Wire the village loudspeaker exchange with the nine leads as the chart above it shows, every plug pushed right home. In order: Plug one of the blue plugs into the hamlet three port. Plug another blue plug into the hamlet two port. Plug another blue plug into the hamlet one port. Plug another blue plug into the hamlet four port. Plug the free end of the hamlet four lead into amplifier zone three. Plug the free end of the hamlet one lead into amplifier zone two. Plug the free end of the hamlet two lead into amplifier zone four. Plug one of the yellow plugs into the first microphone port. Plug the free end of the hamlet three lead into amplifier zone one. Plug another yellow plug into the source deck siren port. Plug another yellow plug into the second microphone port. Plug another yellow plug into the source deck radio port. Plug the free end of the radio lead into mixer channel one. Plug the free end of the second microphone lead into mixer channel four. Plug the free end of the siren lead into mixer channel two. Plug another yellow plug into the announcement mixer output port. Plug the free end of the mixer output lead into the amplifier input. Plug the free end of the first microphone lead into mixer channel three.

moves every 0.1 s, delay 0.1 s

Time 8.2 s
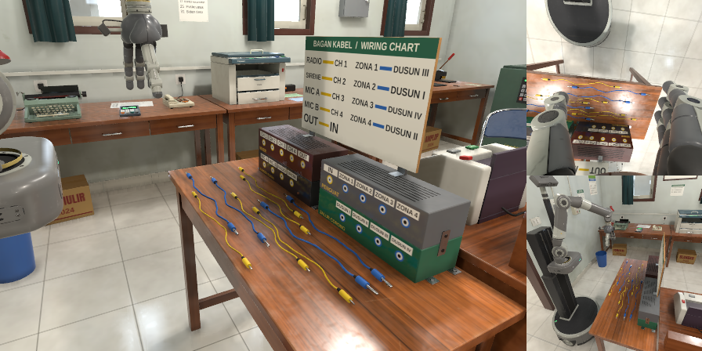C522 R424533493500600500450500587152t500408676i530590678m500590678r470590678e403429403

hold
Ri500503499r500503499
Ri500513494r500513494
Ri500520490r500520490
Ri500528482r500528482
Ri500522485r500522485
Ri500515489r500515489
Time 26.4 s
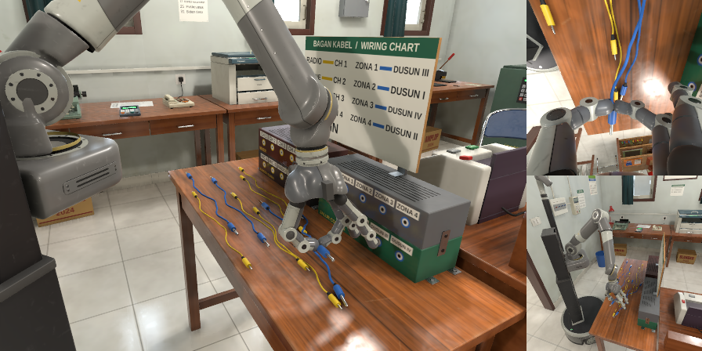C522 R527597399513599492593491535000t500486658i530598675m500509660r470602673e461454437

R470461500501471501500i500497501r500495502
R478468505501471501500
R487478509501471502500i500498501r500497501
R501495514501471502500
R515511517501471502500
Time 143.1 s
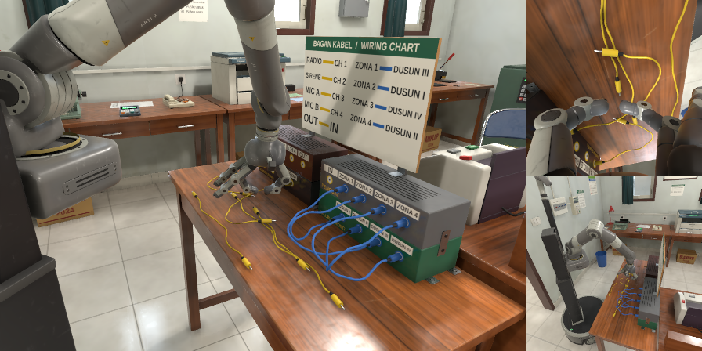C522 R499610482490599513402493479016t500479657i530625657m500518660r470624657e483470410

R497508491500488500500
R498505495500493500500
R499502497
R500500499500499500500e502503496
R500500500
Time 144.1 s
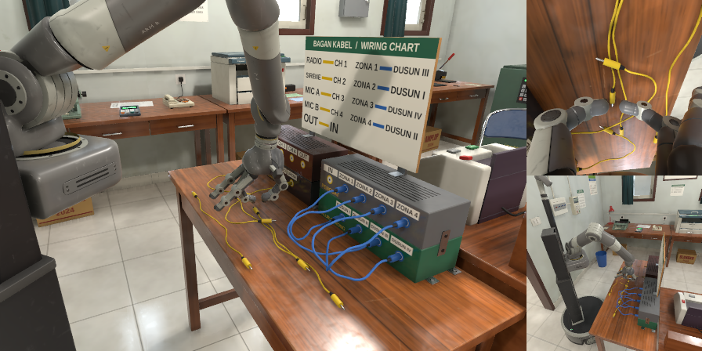C522 R498612479489599511406493466016t500479657i530625657m500518660r470624657e485472407

R499520500
R499522500
R500518500
R499513500
R500508500
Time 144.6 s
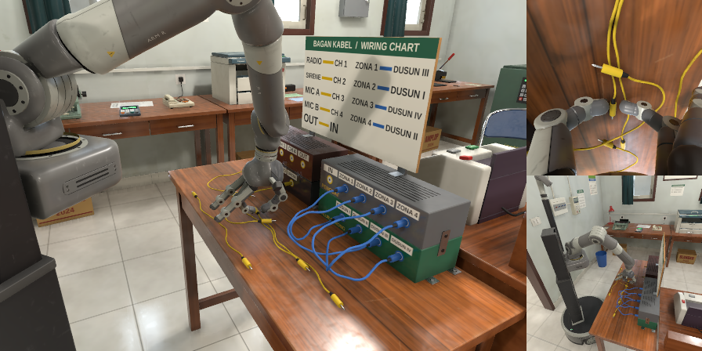C522 R498622479488599510406493466016t500479657i530625657m500518660r470624657e488478411

R500504500
R500502500
hold
hold
Rt500500501
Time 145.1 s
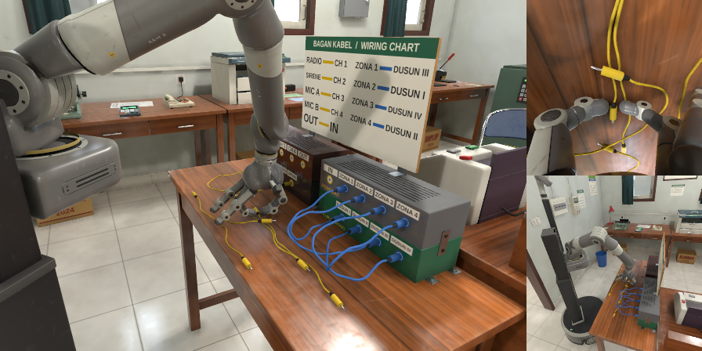C522 R498623479489599510406493466015t500480658i530625657m500518660r470624657e488479412

hold
hold
Rm500501501
Rt500499501
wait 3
Rt500504500m500495500
Rt500505500
Rm500495500
Rt500504500m500495500
Rt500503500m500495500
Rt500503500m500495500
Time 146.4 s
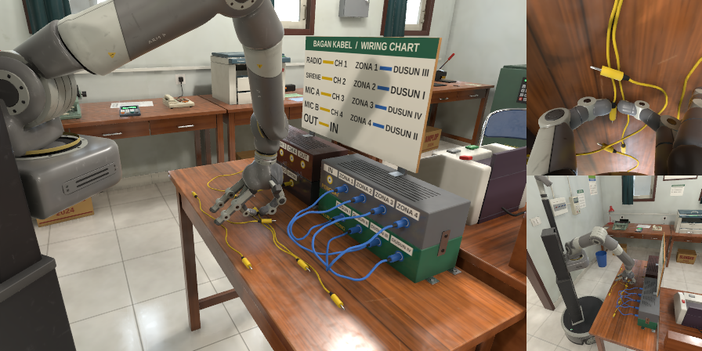C522 R498623479489599510406493466006t500485658i530625657m500514660r470624657e488479412

Rt500504500m500501500
Rt500501500
Rt500502498i500498502m500494497r500498502
Rt500504496i500494505m500488494r500493506
Rt500507495i500493506m500484492
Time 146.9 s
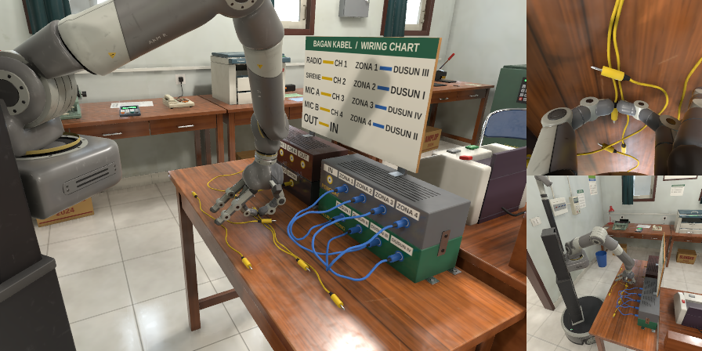C522 R498623479489599510406493466003t500487658i530625657m500514660r470624657e488479412

Ri500492506r500492506
R501498500i500492506r500492506
R501493500500501500500i500492506r500492506
R504487500500502500500i500492505r500492505
R510482499500503500500t500507496i500492505r500492505
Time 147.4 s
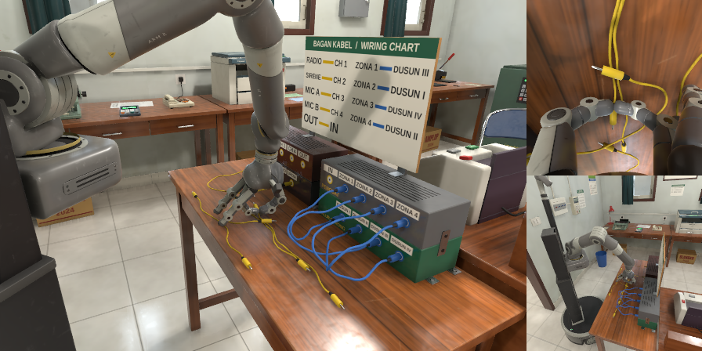C522 R498621479489599511406493467000t500487657i530612667m500510659r470612667e487477411

R521477494499508500500i500492505m500488493r500492505
R532470487499514500500i500492505r500492505
R524465478498517501500i500492505r500492505
R501463468498519501500
R477466468499518501500
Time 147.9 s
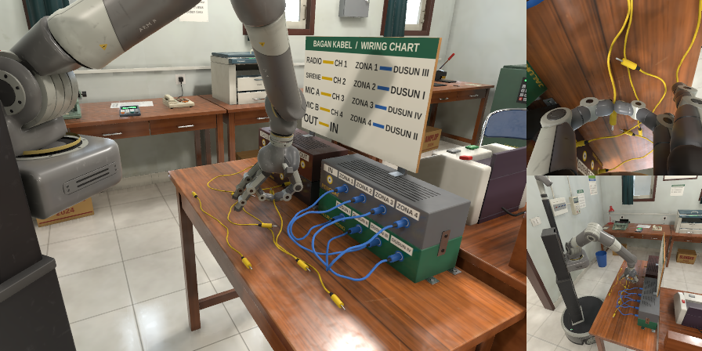C522 R509606472491599511401492490000t500487657i530601674m500510659r470600674e480465401

R460471474499517501500
R450477484498516501500
R446481496498516501500
R447486510498516502500r500501499
R452492525498516502500
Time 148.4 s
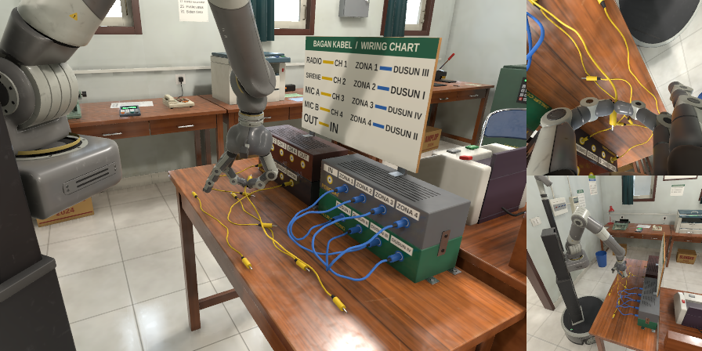C522 R485592463494599511403492523000t500487657i530599675m500510659r470598676e460445402

R464500540499516502500e493496533
R478506550499516502500r500498500e506508536
R491510554499516502500
R501513556499515502500r500497501
R508515556500515501500
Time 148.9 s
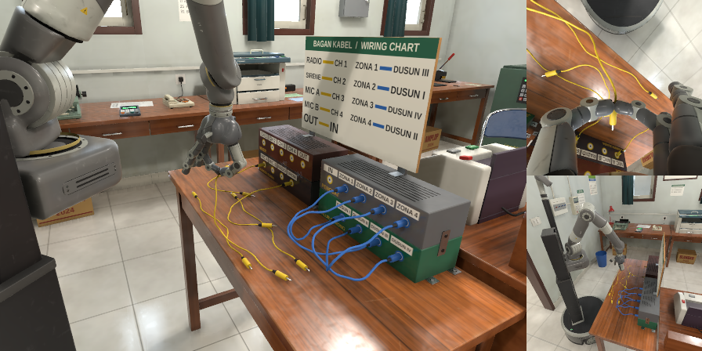C522 R472594488495599510415490552000t500487657i530599675m500510659r470596675e461449424

R514515554500515501500
R517515553500515501500
R520516553500515501500
R522518552500515501500
R525519550501515500500
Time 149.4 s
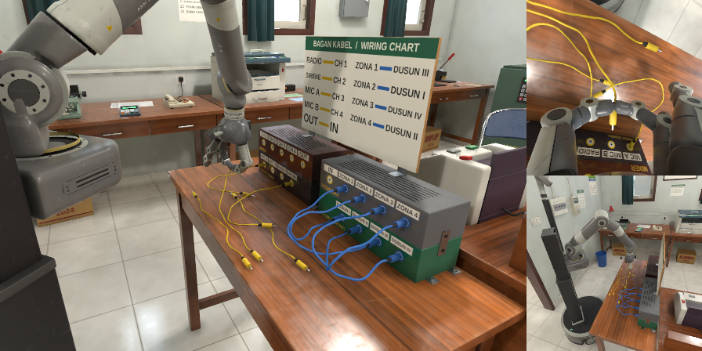C522 R479602515495599510432489573000t500487657i530599675m500510659r470595676e467462442

R527520545501514500500
R528522537501512500500
R525521527501509500500
R519516516501505500500
R513509508501503499500
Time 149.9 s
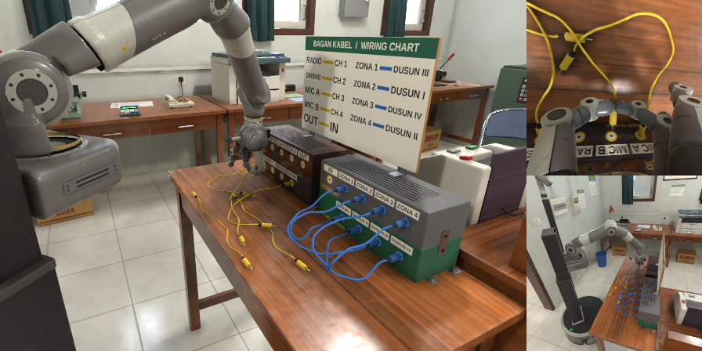C522 R494614538495599511453488588000t500487657i530599675m500510659r470595676e471484459

R507504503
R503502501
hold
hold
hold
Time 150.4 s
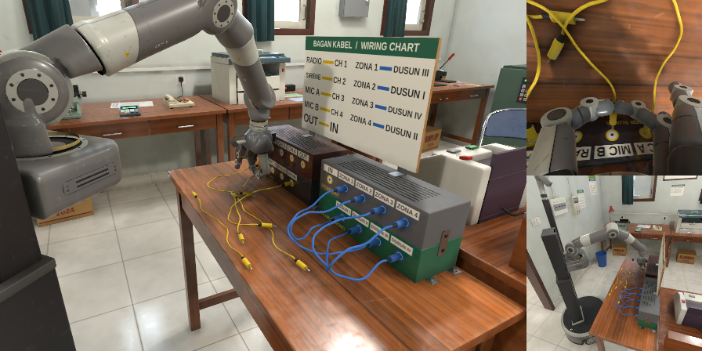C522 R497616540496599511455488588000t500487657i530599675m500510659r470595676e471486460

R505501502500498500500
R510503503500497501500
R509503503500498501500
R505501502
R503499502
